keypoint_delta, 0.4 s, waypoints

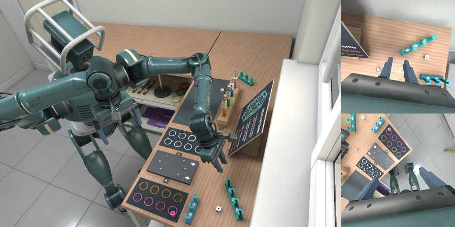R -225 538 503, 0 100 0, -81 0 -59, 110. L 88 775 502, 32 93 -18, -50 1 -86, 30. Base. Camera 1638, -9 69 72, 99 13 0

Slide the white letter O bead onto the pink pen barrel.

R500500500500500500500500500 L466554380508496493508497494 B500500500
